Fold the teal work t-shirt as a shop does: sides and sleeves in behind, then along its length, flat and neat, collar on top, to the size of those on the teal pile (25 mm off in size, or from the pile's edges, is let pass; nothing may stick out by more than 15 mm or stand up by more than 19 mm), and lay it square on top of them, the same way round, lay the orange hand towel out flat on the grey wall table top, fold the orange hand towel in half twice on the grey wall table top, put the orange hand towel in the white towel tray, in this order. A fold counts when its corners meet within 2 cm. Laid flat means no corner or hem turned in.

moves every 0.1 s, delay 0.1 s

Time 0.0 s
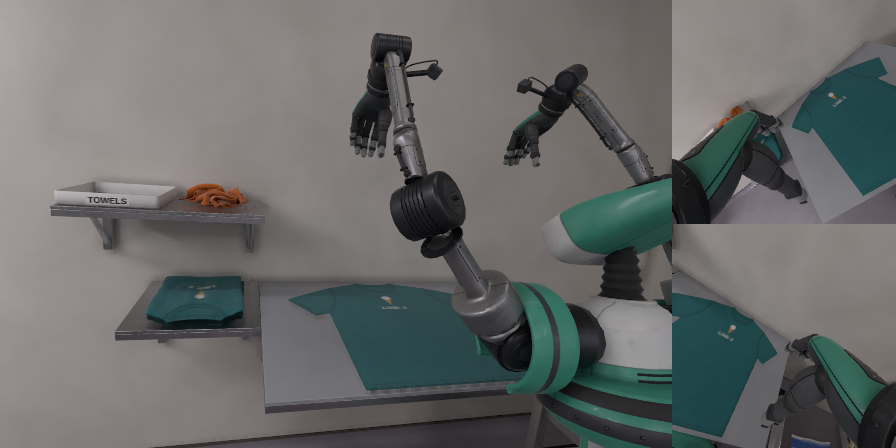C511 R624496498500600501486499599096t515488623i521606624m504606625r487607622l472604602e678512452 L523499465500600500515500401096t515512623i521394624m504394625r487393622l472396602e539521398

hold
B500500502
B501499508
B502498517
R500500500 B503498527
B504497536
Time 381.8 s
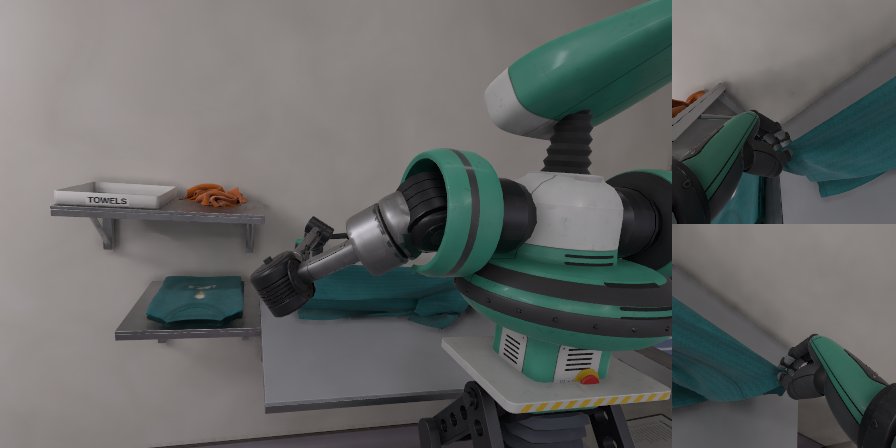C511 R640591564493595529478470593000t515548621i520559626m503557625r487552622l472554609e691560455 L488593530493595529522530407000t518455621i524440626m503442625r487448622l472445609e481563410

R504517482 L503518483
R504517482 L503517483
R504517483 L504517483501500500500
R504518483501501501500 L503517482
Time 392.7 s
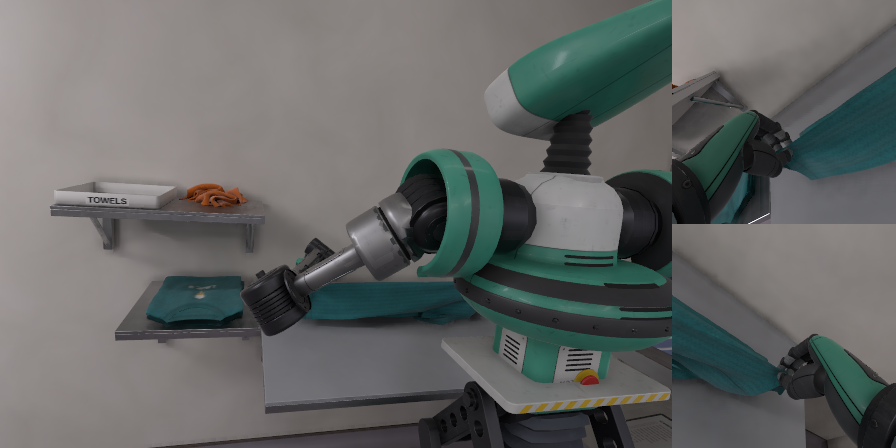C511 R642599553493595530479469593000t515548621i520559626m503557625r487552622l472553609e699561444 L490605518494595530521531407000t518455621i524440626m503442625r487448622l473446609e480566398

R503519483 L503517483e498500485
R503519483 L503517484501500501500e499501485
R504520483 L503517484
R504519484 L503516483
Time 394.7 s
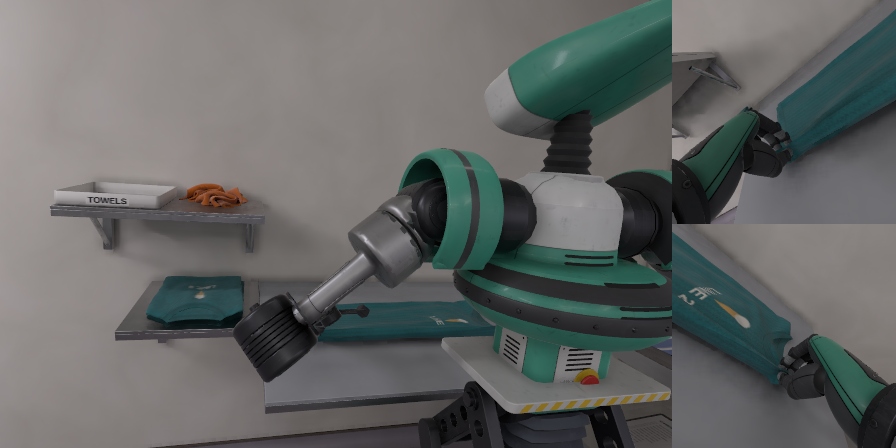C511 R648627526493594534479465591000t515548621i520559626m503557625r487552622l472553609e703566419 L496628491493594533521534408000t518454621i524440626m503442625r487448622l473446609e484569373

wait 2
R501500498500500501500t504520490i500481493m502491496l500501500 L500500498501500501500t501480490i496518493m501508497l500499500
R501500497t502508497i500488496m501495498r500503500l500504500 L500500497t499492497i497511496m501504499r500496500l499496500
R501500495499500500500t501488502i500501498m501504499r500507499l500509500 L501500495499500500500t498511502i498498499m501495500r500489500l499489500
R502499494497500499500t499488503i499499499m500501499r500507500l500505500 L501499494498500500500t498511503i499500499m500498500r500492500l500494500
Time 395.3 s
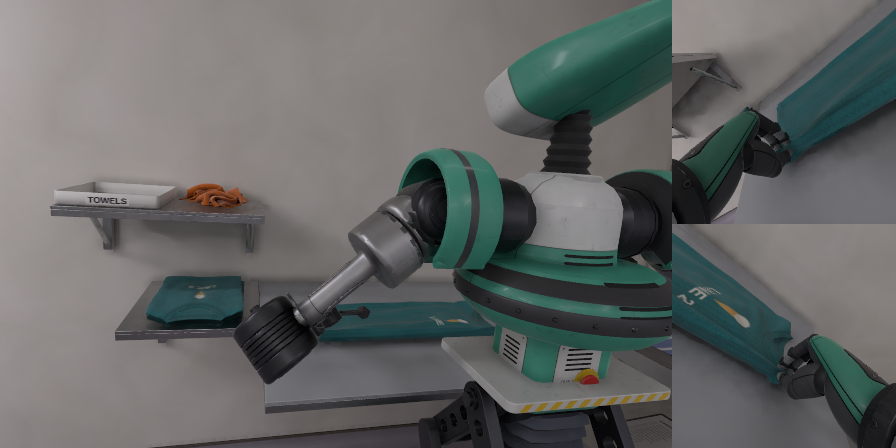C511 R648627525492594534479465592000t516547621i522559626m504557626r487552622l472554609e703566419 L496628491492594534521535408000t517455621i522440626m504442625r487447622l473445609e484570372

R502500491495500499500t500481503i500505500m500507500r500508500l499509500 L501500491496500499500t498518503i499493500m500492500r501492499l500492500
R502500489494500499500t499483502i500509501m500509501r500509500l500510500 L502500489494500499500t499515501i500491500m500492500r501493500l500492500
R503500487493500499500t500490500m500508500r500509500 L503500487492500498500t500509500i500493500m500494500
R503498486492500498500i500504500m500504500 L504499486492501498500t500503500i500498500r500496500
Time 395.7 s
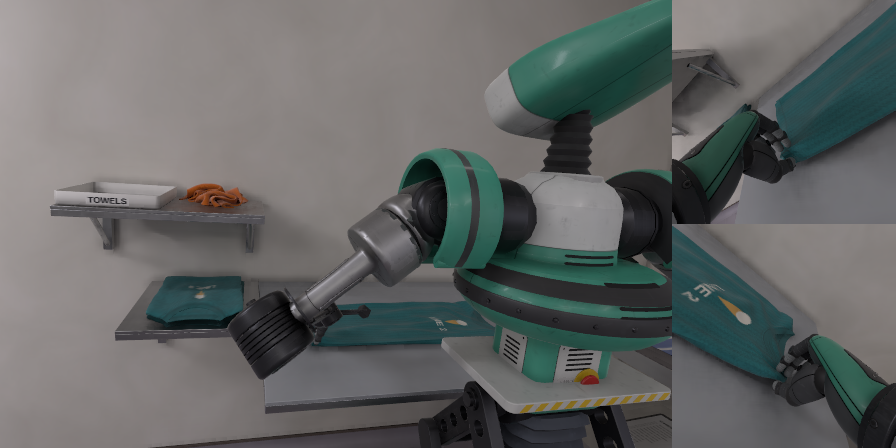C511 R649627521493596528479471593019t515530625i521563626m504564626r487562621l472564609e706563419 L497629487493596529521530407021t515471624i521435625m504435625r488436621l472435609e482567372

R504497485491500498500 L503497486491501498500
R503494485491500498500i500501500m500501500r500502500l500502500 L503495486491500498500i500499500m500499500r500498500l500498500
R503490487493500499500 L503490487493500499500i500499500
R503485489494500499500t500498501i500503500m500503500r500503500l500503500 L503485489494500499500t500502500i500497500m500497500r500497500l500497500
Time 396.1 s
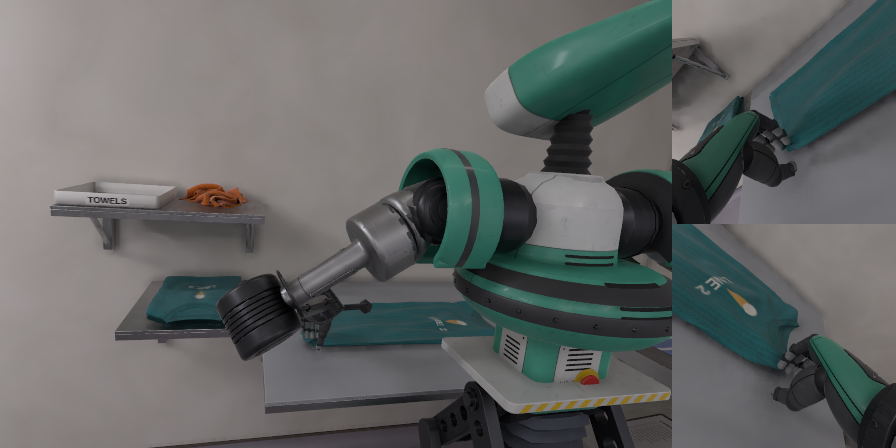C511 R651626515496598517478482596027t515526624i521567626m504568625r487568622l472570609e710555421 L498628481496598517521518404027t515474624i521433625m504433625r488432621l472430609e477560372

R503479492494500499500 L501478492494500499500
R502473496494500499500t500497500i500503500r500502500l500503500 L500473495494500499500t500503500i500498500m500497500r500498500l500498500e485473508
R501471499495500499500t500497500i500503500m500502500r500502500l500503500 L500471498495500499500t500503500i500497500m500497500r500497500l501497500
R501473500496500499500i500502500m500502500r500502500e506465514 L501474500i500498500
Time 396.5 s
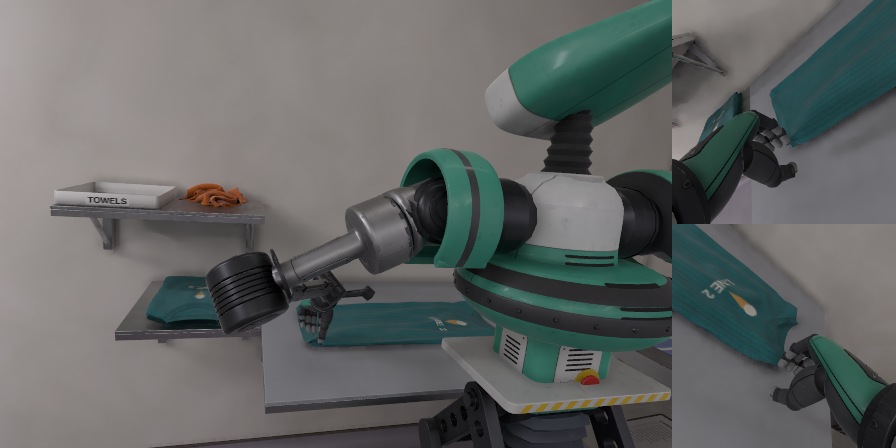C511 R652618511497600509478490597032t515524625i521570626m504570625r487571622l472573609e714543425 L499620477497600509522510403032t515476624i521430625m504430625r488429622l472427609e472552373

R500483500e503478509 L501483500498500499500
Re501491504
hold
hold
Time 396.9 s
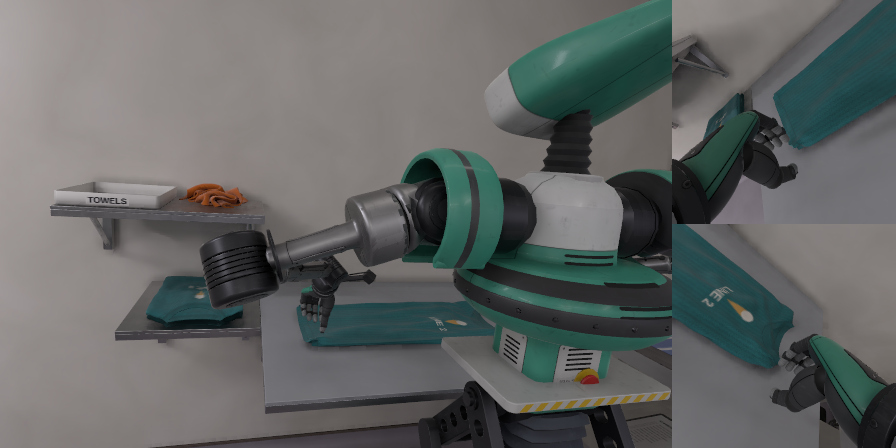C511 R652611511498600506478494597036t515521625i521572626m504572625r487573622l472575609e716534429 L500613477498600506522506403036t515478624i521428625m504427625r488427622l473425609e470546375

hold
hold
hold
L499500501
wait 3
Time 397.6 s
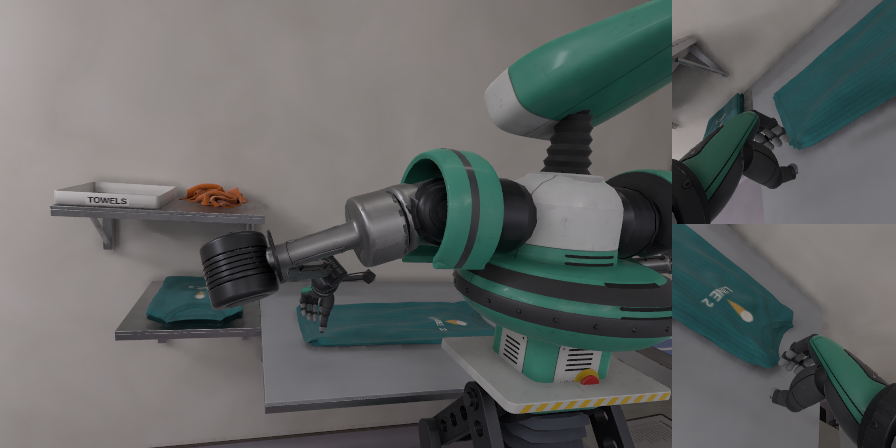C511 R652611511498600506478494597036t515521625i521572626m504572625r487573622l472575609e716534429 L499613477498600506522506403036t515478624i521428625m504427625r488427622l473425609e470546375

R498497502500499500500l500501500 L502497502t500501500i500499500
R495493505500498500500t500498500i500502500m500502500r500502500l500502500e499499505 L505493505t500502500i500498500m500498500r500498500l500498500
R492487510500497500500 L510487509500498499500
R488482514500496500500 L515482514t500503500i500498500m500497500r500498500l500497500
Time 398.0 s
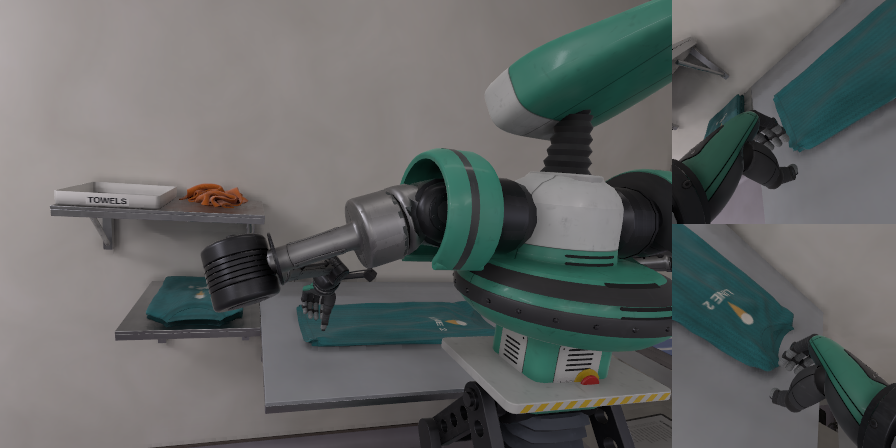C511 R650610512498600506476494597038t515521625i521573626m504573626r487574622l472576609e716534430 L501611478498600506522506403038t515479624i521427625m504427625r488426622l473424609e470547375

R484476519500494501500t500497500i500503500m500503500r500503500l500503500 L521475519501497498500t500503500i500497500m500497500r500497500l500497500
R479471522499493501500t500498500i500502500m500502500r500502500l500502500 L525469522501496498500r500498500
R477468524499492501500t500495500i500504500m500504500r500505500l500505500 L528466524501496498500t500504500i500496500m500496500r500496500l500496500
R476466525500491501500t500498500i500501500m500501500r500501500l500501500 L529465525500496498500t500503500i500498500m500498500r500498500l500498500
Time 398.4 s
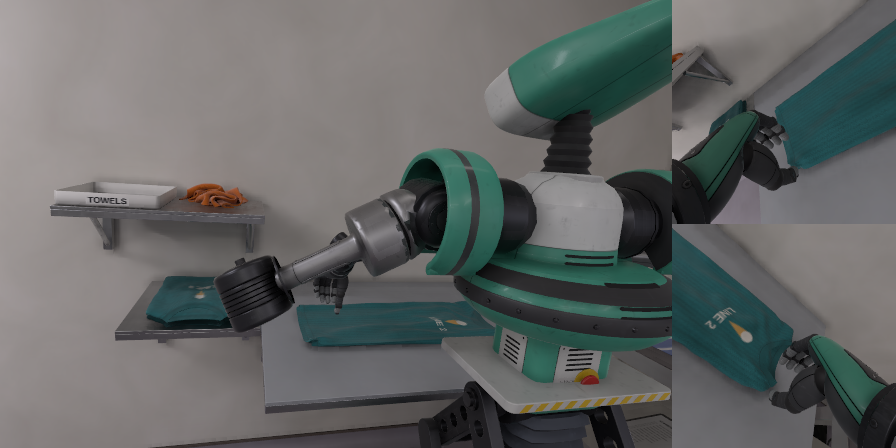C511 R644599520497600505469495595043t515518625i521576626m504576626r487577622l472578609e713540433 L509601486501600507527507404044t515482624i521424625m504423625r488423622l473421609e474557382

R476466526500491501500t500495500i500505500m500505500r500505500l500505500 L529465526500496498500t500505500i500495500m500496500r500495500l500496500
R476465526500491501500t500499500i500501500m500501500r500501500l500501500 L528465526500496498500t500502500i500498500m500498500r500498500l500498500
R476465526500491501500t500494500i500506500m500506500r500506500l501504500 L528466525501496498500t501505500i500495500m500495500r500495500l500496500
R477466526500491501500t500498500i500501500m500501500r500501500l501501500 L529465525501496498500t501502500i500498500m500498500r500498500l500498500
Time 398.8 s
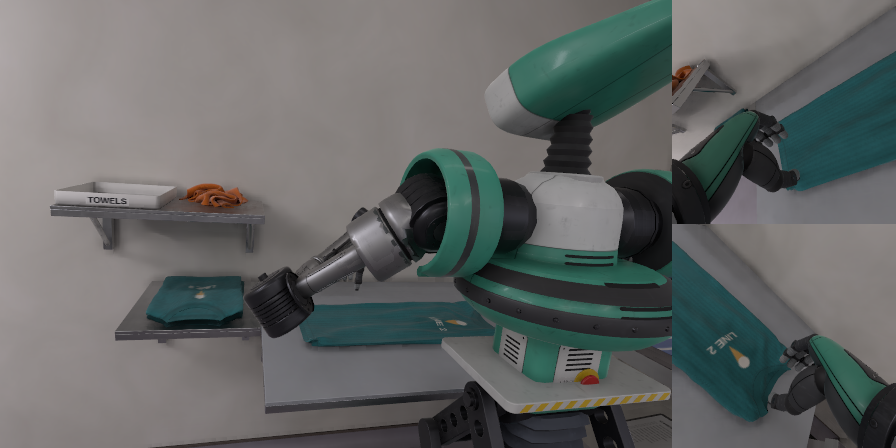C511 R634586529496600504457495590051t515514625i521579626m504580626r487580622l472582610e705551443 L520587497503600507533506406052t514486624i521420625m504419625r488419622l473417609e481567400

R477466526500491501500t501493500i500507500m500506500r500506500l501504500 L529465525500496498500t500506500i500494500m500495500r500494500l500495500
R477466525500492501500t501498500i500502500m500502500r500502500l500502500 L529465525500496498500t500502500i500498500m500498500r500498500l500498500
R477466525500492501500t500493500i500507500m500507500r500507500l500507499 L529465525501496498500t500506500i500494500m500494500r500494500l500498500
R478466525500492501500t500498500i500502500m500503500r500502500l500503500 L528465525501496498500t500502500i500499500m500498500r500498500l500499500
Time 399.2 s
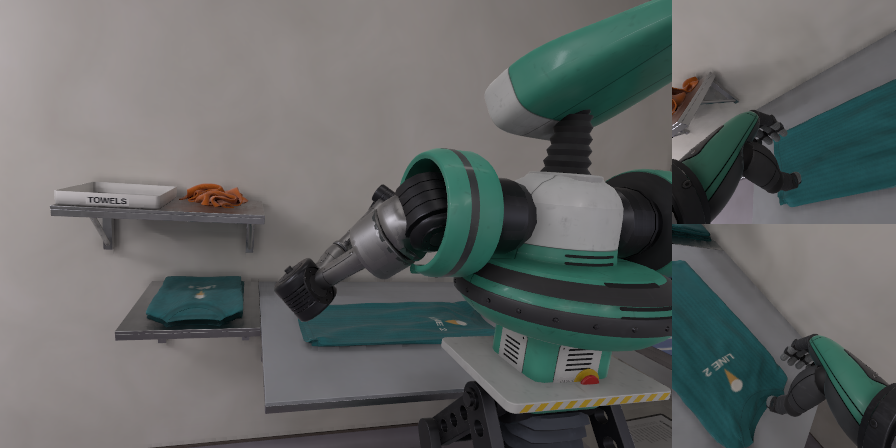C511 R625572539495600502447495585061t515509625i521585626m504584626r487585622l473586609e694555457 L532573507505600508539506408061t515491624i521415625m504415625r488414622l473412610e491569420

R478466525500492501500t500494500i500506500m500506500r500506500l500505499 L527466524501496498500t500506500i500494500m500494500r500494500l500495498
R479467524500492501500t500497500i500503500m500503500r500503500 L527468523500496498500t500502500i500498500m500498500r500498500l500497499
R481472520500493500500t500495500i500505500m500505500r500505500l500504498 L524472519501497498500t500506500i500495500m500495500r500495500l500495498
R485477516501495500500t500496500r500504500 L519477516501498499500t500503500i500498500m500498500r500498500l499496499
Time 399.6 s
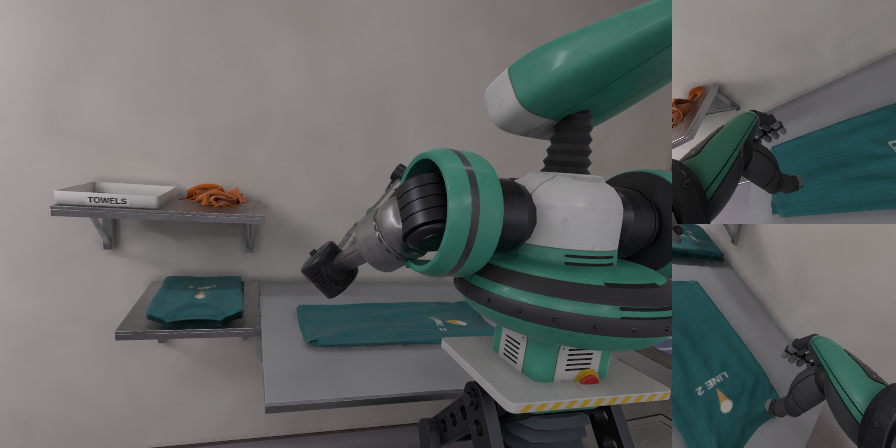C511 R616559549493600501437495578072t515504625i521590626m504590626r487591622l473591608e681551470 L542559517507599509544505410070t515496624i521410625m504410625r488410622l473410609e502563437

R489485511501497500500 L512484510501498499500t500504500i500497500m500497500r500497500l500496498
R494490506500498501500l499504499 L507489506l500497499
R497495502 L504495503
hold
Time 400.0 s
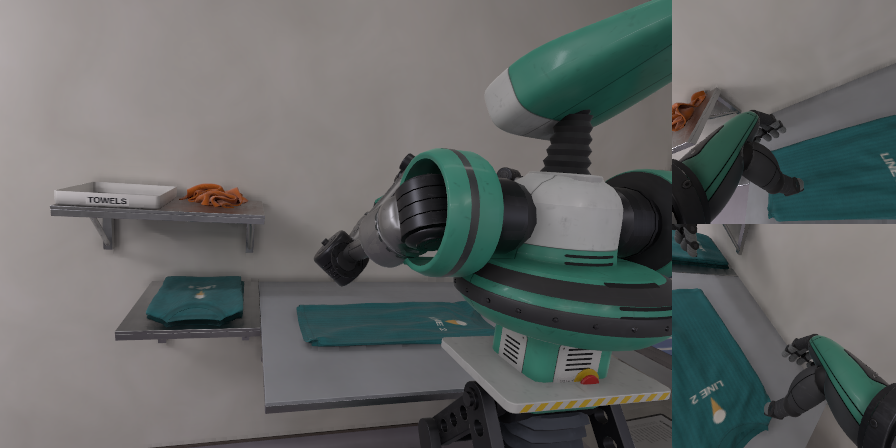C511 R612553553493600500434496575078t515500625i521593626m504593626r487594622l473593608e674547475 L547553521508599510546505411078t515500624i521407626m504407625r488406622l473405607e508558445

R500500500501500500500
hold
hold
R500501500 L499501500
R500505500e499506501 L499505500e501507500
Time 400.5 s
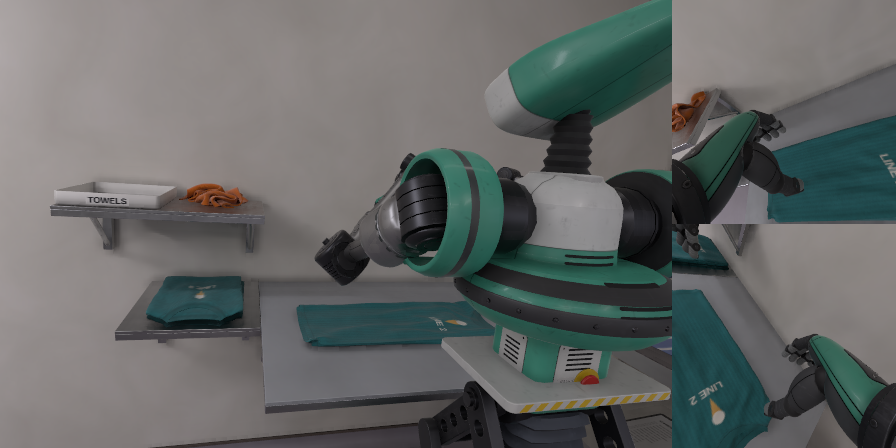C511 R612553553493600501434495575078t515500625i521593626m504593626r487594622l472595607e674547475 L547553522508599510546505411078t515500624i521407626m504407625r488406622l473405607e508558445

R500511500e498514502 L500511500e504516501
R500518500e497522503 L500519500e507525503
R500523501499500500500e498526503 L500523501499500500500e507529503
R500528501e499529502 L500527500e506532502
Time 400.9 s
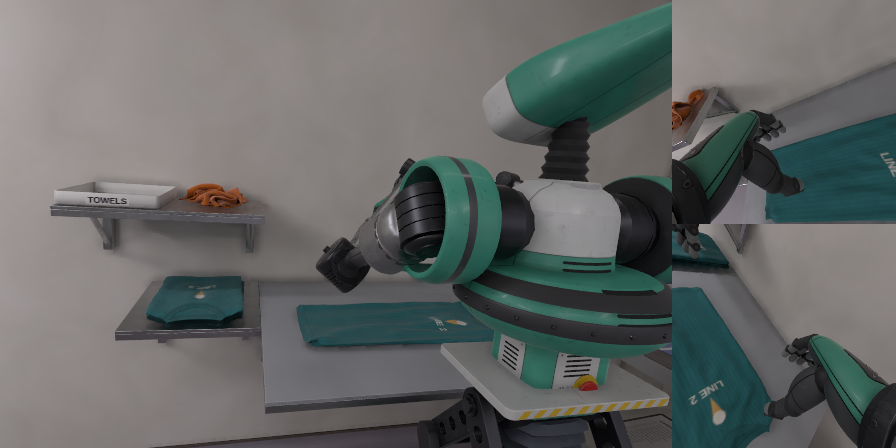C511 R612558553493600501434495575078t515500625i521593626m504593626r487594622l472595607e674552476 L547558522508599510546505411078t515500624i521407626m504407625r488406622l473405607e510564445

R500528501e500529502 L500527500e505532501
R500524500e500527502 L500524500e504530502
R500521499e500526503 L500522500e503527503
R500520499e500525504 L500520500e503526504
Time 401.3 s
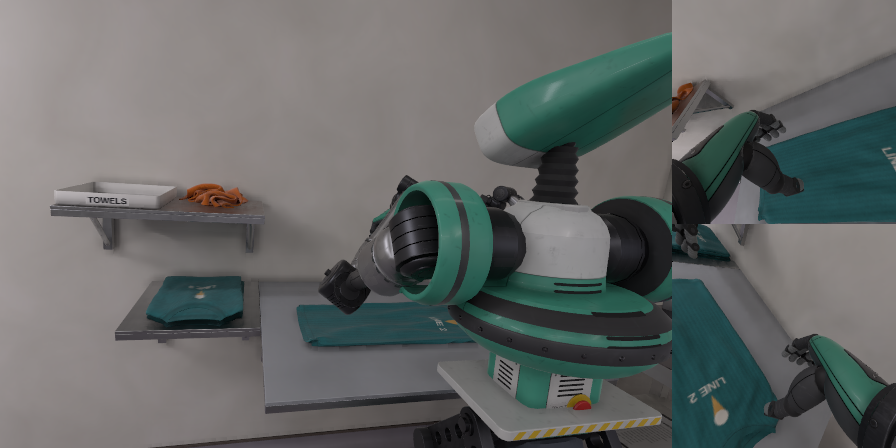C511 R612569554493600500434495575078t515500625i521593626m504593626r487594622l472595607e673564476 L547569522508599509546505411078t515500624i521407626m504407625r488406622l473405607e512576446

R500521500e500525504 L500521500e503527504
R500522501e501525504 L500522500e503527504
R500522500e501525504 L500522500e503527505
R500522500e501526504 L500522500e503527505
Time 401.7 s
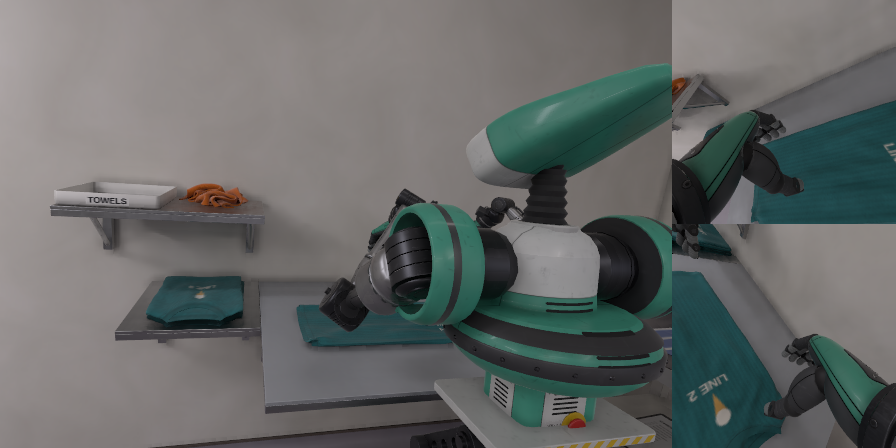C511 R612578554493600500434496575078t515500625i521593626m504593626r487594622l472595607e673574478 L547578522508599509546505411078t515500624i521407626m504407625r488406622l473405607e513587447

R500520500e500525505 L500520500e501526506
R500521500e500526505 L500521500e497524506
R500521499e500526505 L500521500e490519508
R500522500e501527505 L500522500e483515508
